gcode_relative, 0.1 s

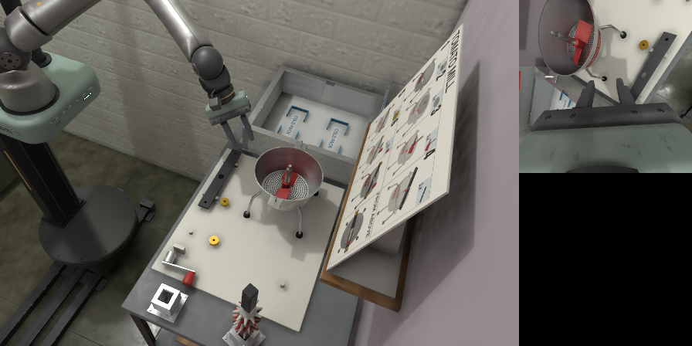R 702 83 172, 52 -14 -84, -79 -47 -40, 40. Base. Camera 965 -589 918, -18 60 -78, 93 37 7

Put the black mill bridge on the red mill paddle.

G91 G1 X-7.2 Y-7.1 Z-11.9 A2.3 B1.6 C-2.5 S39.6
